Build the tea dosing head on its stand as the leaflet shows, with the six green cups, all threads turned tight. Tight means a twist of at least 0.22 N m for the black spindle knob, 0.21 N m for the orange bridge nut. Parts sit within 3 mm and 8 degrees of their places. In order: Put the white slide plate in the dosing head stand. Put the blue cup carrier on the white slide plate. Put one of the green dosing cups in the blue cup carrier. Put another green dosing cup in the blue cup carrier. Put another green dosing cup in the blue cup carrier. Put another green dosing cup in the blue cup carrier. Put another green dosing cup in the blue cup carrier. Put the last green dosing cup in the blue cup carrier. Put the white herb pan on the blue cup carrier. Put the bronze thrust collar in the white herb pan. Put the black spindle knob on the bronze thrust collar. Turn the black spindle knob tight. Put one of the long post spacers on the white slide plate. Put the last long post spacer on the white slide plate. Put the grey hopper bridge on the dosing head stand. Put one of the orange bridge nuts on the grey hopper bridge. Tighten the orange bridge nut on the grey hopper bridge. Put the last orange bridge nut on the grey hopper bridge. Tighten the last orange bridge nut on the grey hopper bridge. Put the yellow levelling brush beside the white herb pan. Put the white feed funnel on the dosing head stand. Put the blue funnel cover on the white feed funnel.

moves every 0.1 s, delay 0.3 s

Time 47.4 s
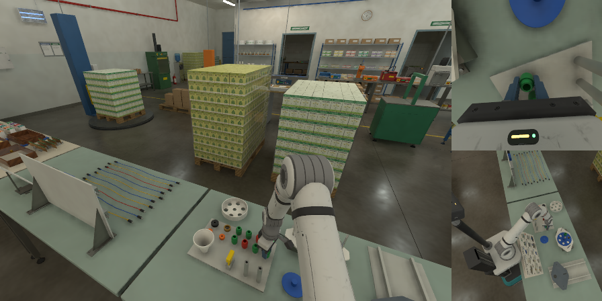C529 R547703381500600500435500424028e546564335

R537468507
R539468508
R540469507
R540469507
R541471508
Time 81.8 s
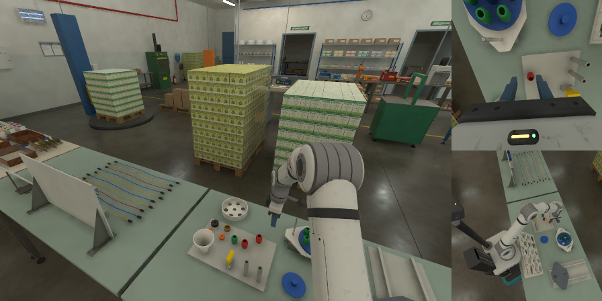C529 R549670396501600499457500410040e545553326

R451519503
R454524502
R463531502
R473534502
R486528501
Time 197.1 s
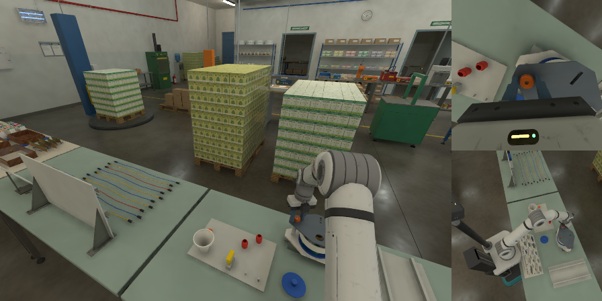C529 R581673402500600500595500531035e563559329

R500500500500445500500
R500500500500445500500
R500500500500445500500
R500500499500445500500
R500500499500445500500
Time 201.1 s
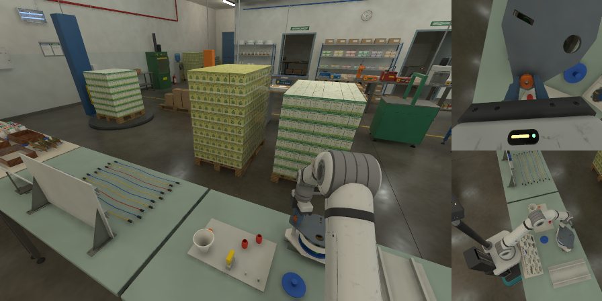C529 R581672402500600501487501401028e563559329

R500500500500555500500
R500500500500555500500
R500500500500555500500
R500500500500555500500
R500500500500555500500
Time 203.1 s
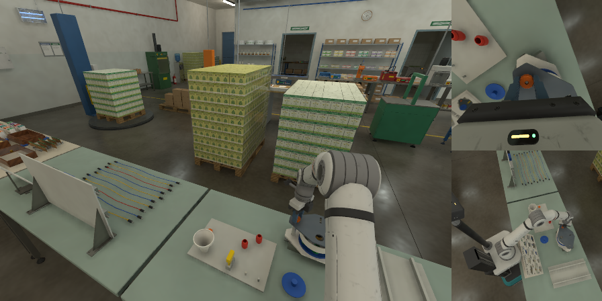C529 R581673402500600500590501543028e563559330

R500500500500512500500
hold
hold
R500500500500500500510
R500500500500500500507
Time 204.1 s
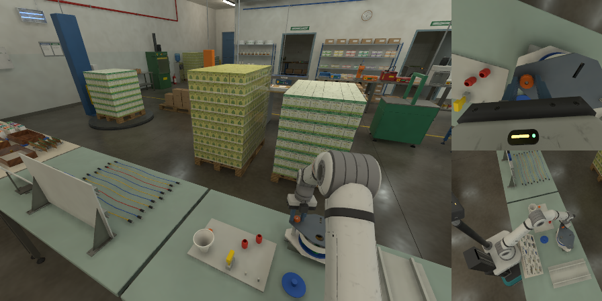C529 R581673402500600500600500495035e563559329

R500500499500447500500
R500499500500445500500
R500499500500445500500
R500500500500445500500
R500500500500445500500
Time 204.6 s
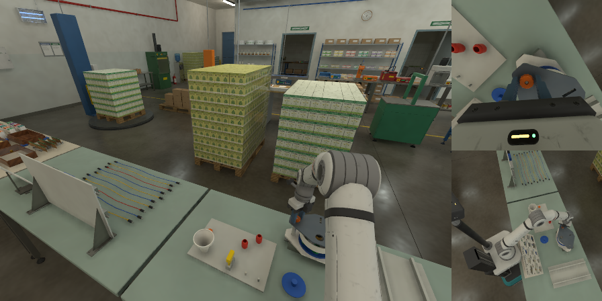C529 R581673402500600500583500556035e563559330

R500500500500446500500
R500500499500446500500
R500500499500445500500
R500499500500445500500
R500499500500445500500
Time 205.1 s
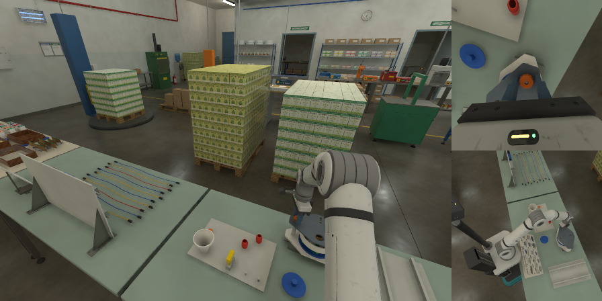C529 R581673402500600500485500599035e563559330

R500500500500445500500
R500500500500445500500
R500500500500446500500
R500499500500446500500
R500499500500445500500
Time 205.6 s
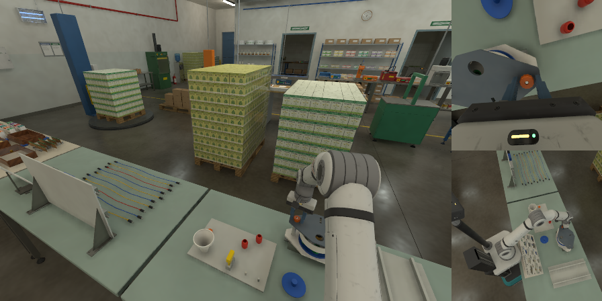C529 R581673402500600500412500547035e563559330

R500500500500445500500
R500500500500445500500
R500500500500445500500
R500500499500445499500
R500500499500446499500
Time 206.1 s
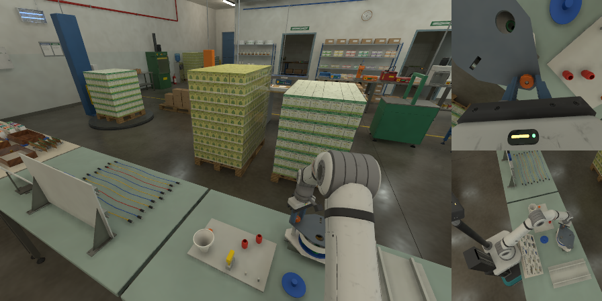C529 R581673402500600500420500440035e563559329

R499499500500446500500
R500499500500445500500
R500500500500445500500
R500500500500445500500
R500500500500445500500
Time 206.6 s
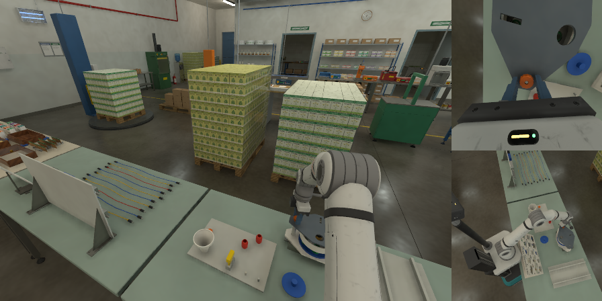C529 R581673402500600500499500400035e563559329

R500500500500449500500
R500500500500468500500
hold
hold
R500499499500500500465
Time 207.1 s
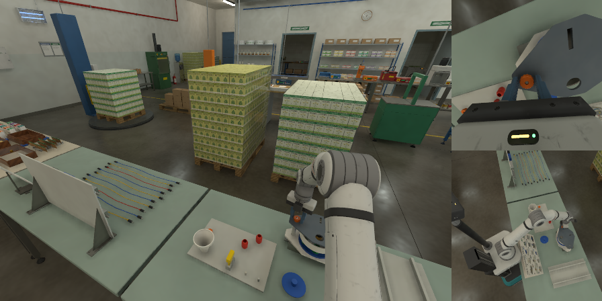C529 R581673402500600500582500443035e563559330

hold
hold
R500500500
R500500500500504500500
R500500500500523500500
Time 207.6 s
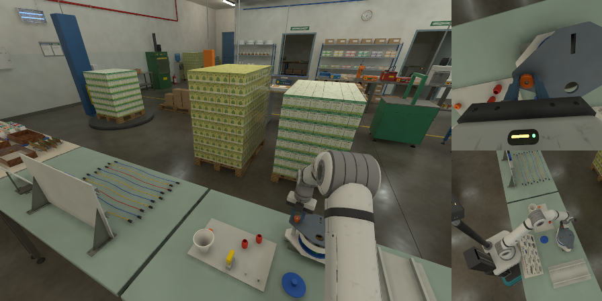C529 R581673402500600500584500446029e563559329

R500500500500544500500
R500500500500553500500
R500500500500554500500
R500500500500555500500
R500500500500555500500
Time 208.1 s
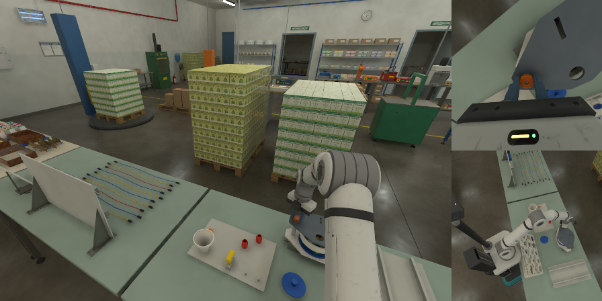C529 R581673402500600500553500415029e563559329

R500500500500555500500
R500500500500555500500
R500500500500555500500
R500500500500555500500
R500500500500554500500
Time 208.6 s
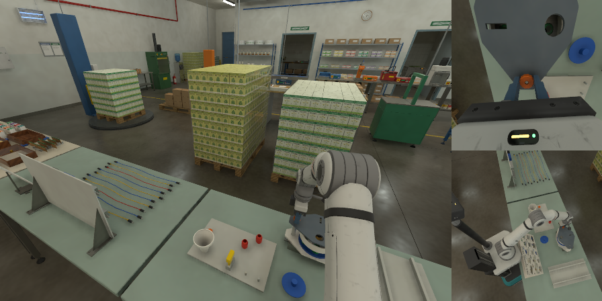C529 R581673402500600500446500416029e563559330

R500500500500554500500
R500500499500555500500
R500500499500555500500
R500500499500555500500
R500500499500555500500
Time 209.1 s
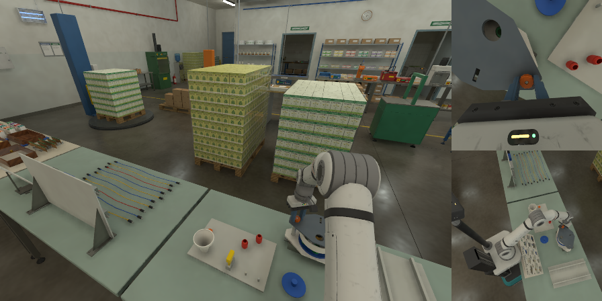C529 R581673402500600500400500502029e563559330

R500500499500555500500
R500500499500555500500
R500500500500555500500
R500500500500555500500
R499500500500555500500
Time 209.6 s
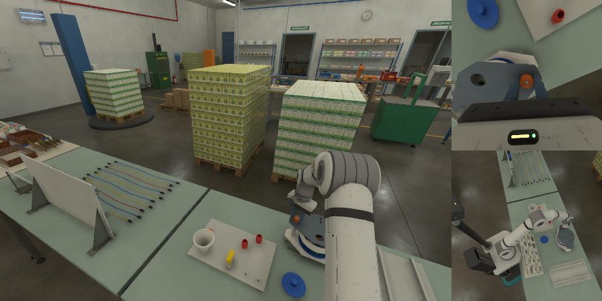C529 R581673402500600500450500587029e563559329

R499500500500555500500
R499500500500554500500
R499500500500554500500
R499500500500555500500
R500500500500555500500
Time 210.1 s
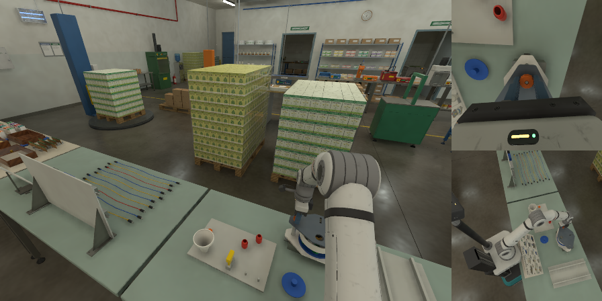C529 R581673402500600500549500587029e563559330

R500500500500555500500
R500500500500551500500
R500500500500532500500
R500500500500512500500
hold
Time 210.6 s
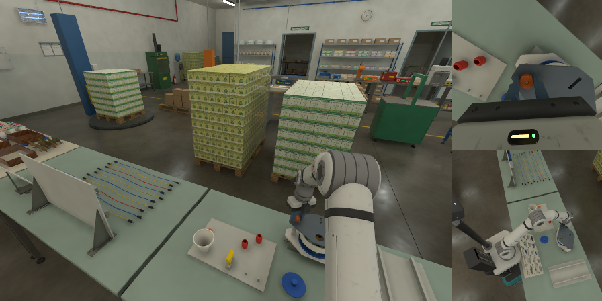C529 R581673402500600500599500514029e563559330

hold
R500500500500499500510
R500500500500499500507
R500500500500500500500
hold
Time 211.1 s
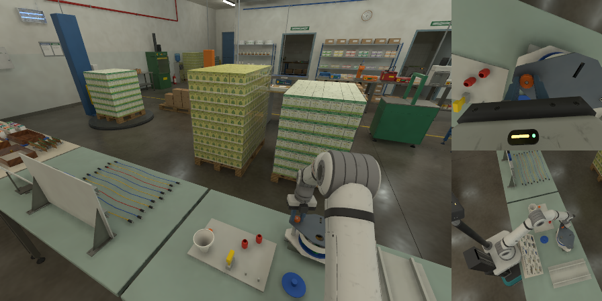C529 R581673402500600500600500495031e563559330

R500500500500496500500
R500500500500477500500
R500500500500457500500
R500499500500447500500
R500499500500445500500
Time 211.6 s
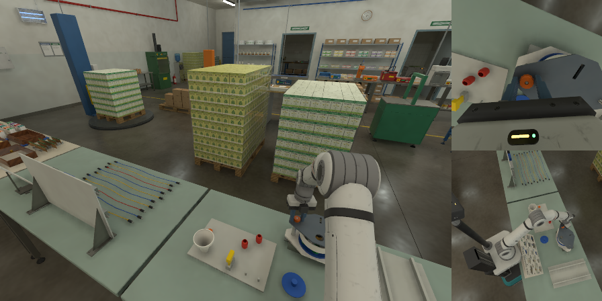C529 R581673402500600500600500502036e563559330

R500500499500445500500
R500500499500446500500
R500500500500446500500
R500499500500445500500
R500500500499445500500
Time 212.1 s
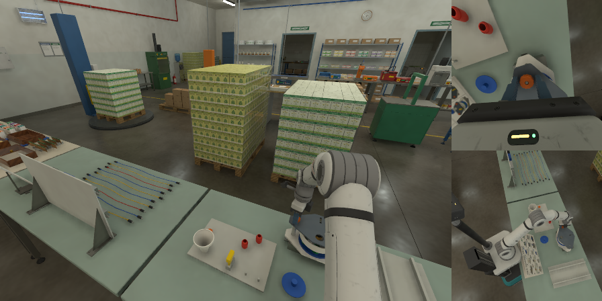C529 R581673402500600500545500589036e563559330

R500500500499445500500
R500500500500445500500
R500500499500445500500
R500499499500446500500
R500499500500446500500
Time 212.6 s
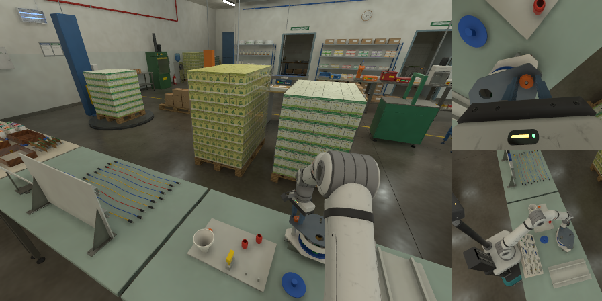C529 R581673402500600500446500584036e563560330

R500500500500445500500
R500500500500445500500
R500500500500445500500
R500500500500445500500
R500500500500446500500
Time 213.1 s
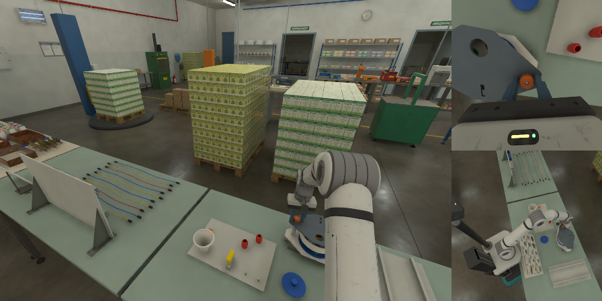C529 R581673402500600500400500498036e563559330

R500499500500446500500
R500499500500445500500
R500500500500445500500
R500500500500445500500
R500500499500445500500
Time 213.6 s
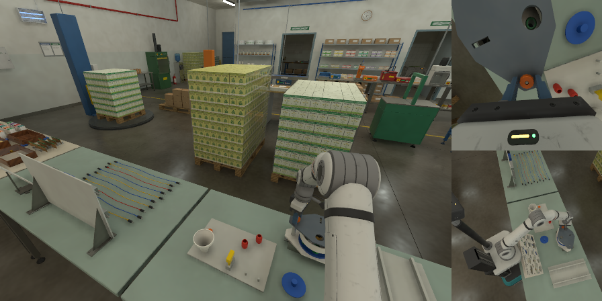C529 R581673402500600500450500413036e563559330

R500500499500445500500
R500500500500446500500
R500500500501446500500
R499500500501449500500
R500499500500468500500
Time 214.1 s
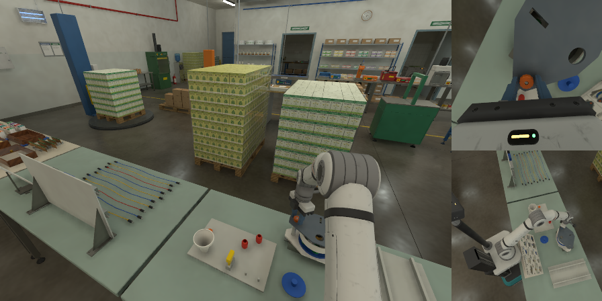C529 R581673402500600500549500413036e563560330

R500499500500488500500
hold
R500500499500500500464
hold
hold
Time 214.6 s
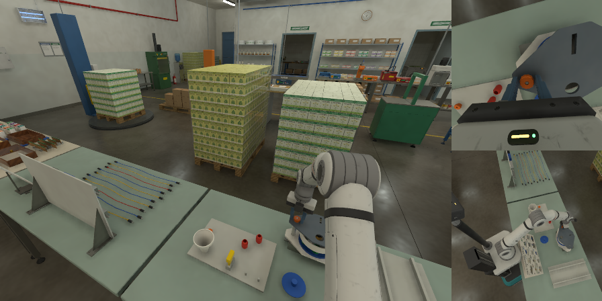C529 R581673402500600500584500446036e563559330

hold
R500499500500504500500
R500500500500523500500
R500500500500544500500
R500500500500553500500
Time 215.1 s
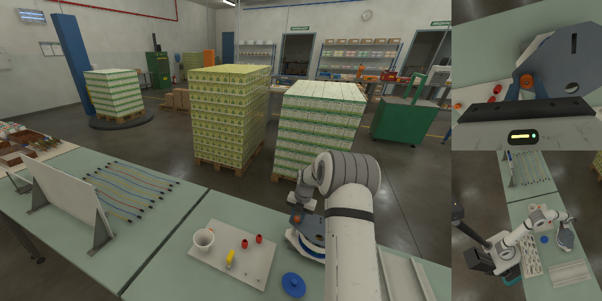C529 R581673402500600500584500446028e563559330

R500500500500554500500
R500500500500555500500
R500500500500555500500
R500500500500555500500
R500500500500555500500
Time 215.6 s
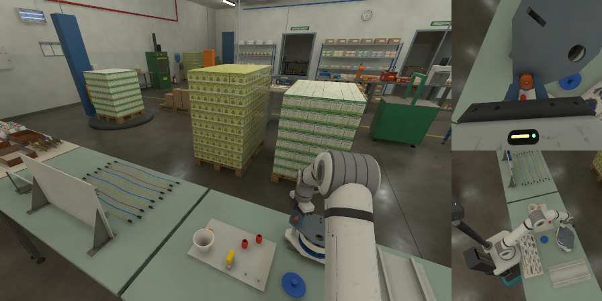C529 R581673402500600500516500401028e563559330

R500500500500554500500
R500500500500554500500
R500500499500555500500
R500500499500555500500
R500500499500555500500
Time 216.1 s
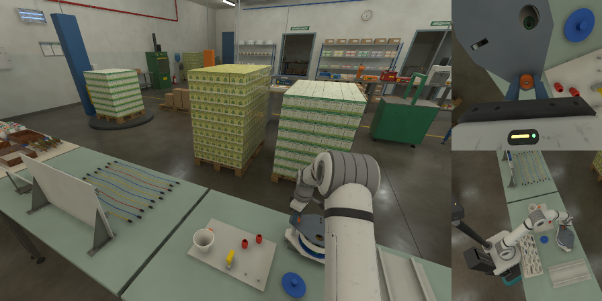C529 R581673402500600500418500443028e563560330

R500500499500555500500
R500500499500555500500
R500500499500555500500
R500500499500554500500
R500500499500554500500
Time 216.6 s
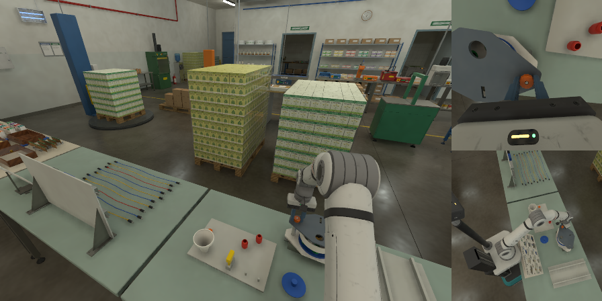C529 R581673402500600500405500532028e563560330

R499500499500555500500
R499500500500555500500
R499500500500555500500
R499500500500555500500
R499500500500555500500
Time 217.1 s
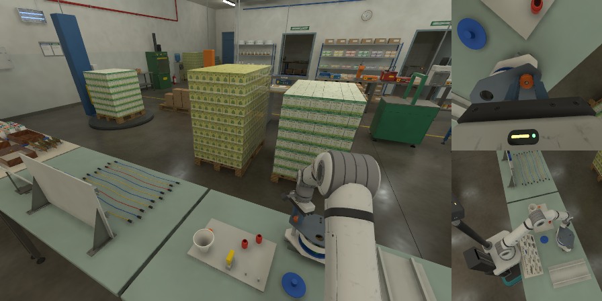C529 R581673402500600500489500599028e563560330

R499500500500554500500
R499500500500554500500
R499500500500555500500
R499500500500555500500
R500500500500551500500
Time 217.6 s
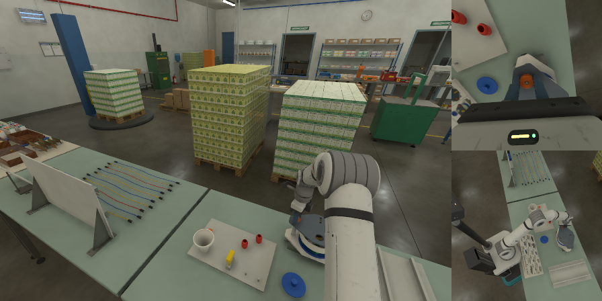C529 R581673402500600500572500569028e563560330

R500500500500532500500
hold
R500500500500502500500
hold
hold
